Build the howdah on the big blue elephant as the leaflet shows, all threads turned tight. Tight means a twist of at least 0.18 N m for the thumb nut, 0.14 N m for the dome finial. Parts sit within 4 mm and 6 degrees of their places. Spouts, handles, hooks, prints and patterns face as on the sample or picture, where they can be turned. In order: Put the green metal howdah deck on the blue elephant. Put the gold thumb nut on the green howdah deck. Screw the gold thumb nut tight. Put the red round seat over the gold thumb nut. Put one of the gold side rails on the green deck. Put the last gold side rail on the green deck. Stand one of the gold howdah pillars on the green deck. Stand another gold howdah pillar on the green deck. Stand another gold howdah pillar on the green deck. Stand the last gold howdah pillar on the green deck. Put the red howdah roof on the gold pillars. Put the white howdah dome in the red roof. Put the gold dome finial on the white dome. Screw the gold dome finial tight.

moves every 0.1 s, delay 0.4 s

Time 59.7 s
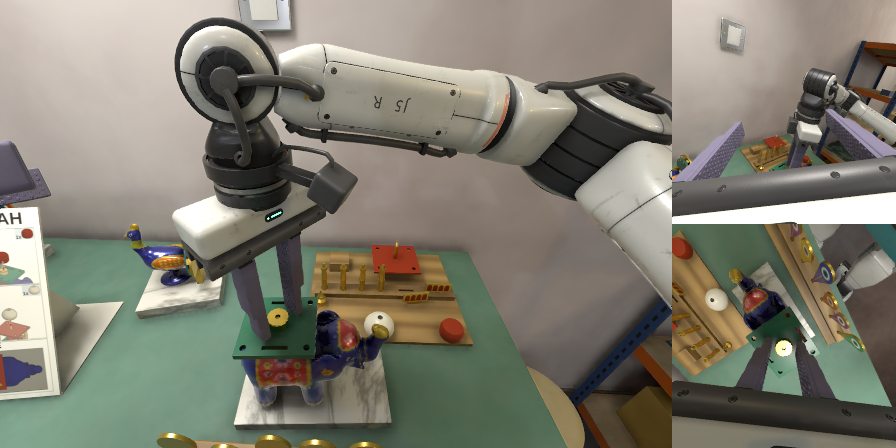C534 R484574305500600500448500415038e558521313 L450521294570507571568462437128e392589234

R500500500500500500463
hold
hold
hold
hold
hold
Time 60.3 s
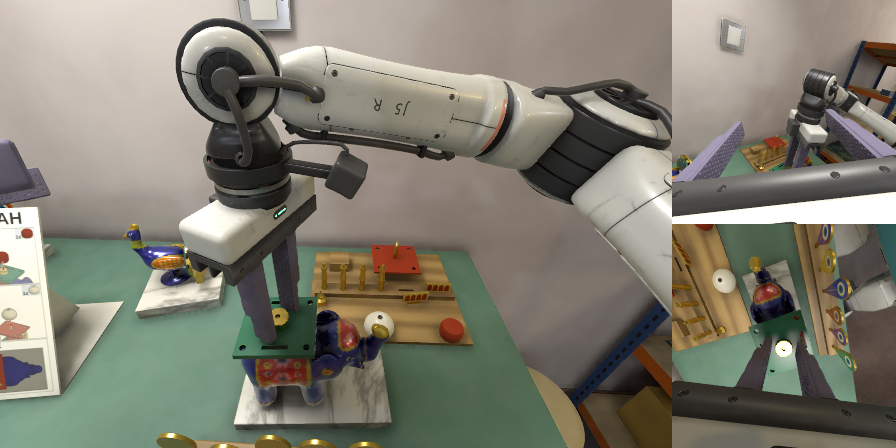C534 R484574305500600500456500410038e557522313 L450521294570507571568462437128e392589234

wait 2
R500500500500502500500
R500500500500511500500
R500500500500523500500
R500500500500537500500
R500500500500547500500
R500500500500551500500e503489497
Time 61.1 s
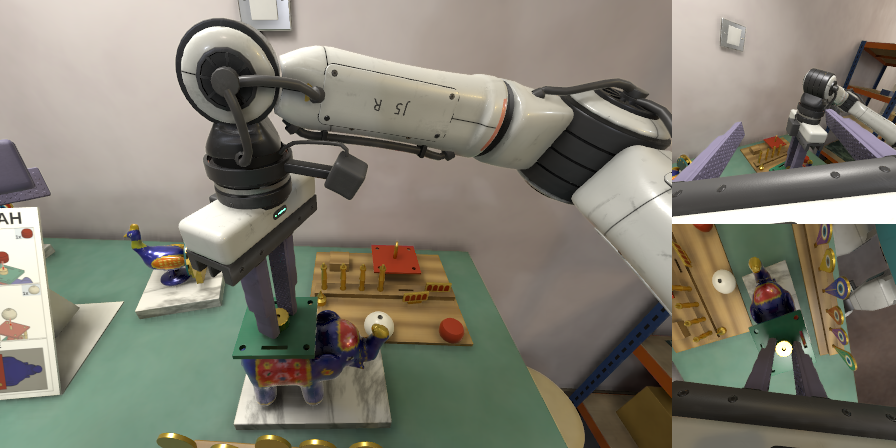C534 R484574305500600500450500413026e557522313 L450521294570507571568462437128e392589234

R500500500500553500500
R500500500500553500500
R500500501500553500500
R500501501500553500500
R500501500500553500500e502488496
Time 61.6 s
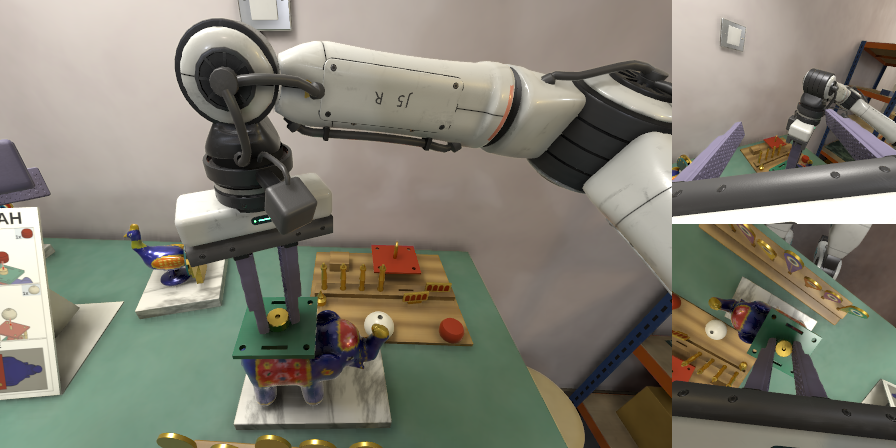C534 R484574305500600500402500480026e558517312 L450521294570507571568462437128e392589234

R501502500500552500500
R501502500500552500500
R501502500500553500500
R501503500500553500500
R501503500500553499500e500487494
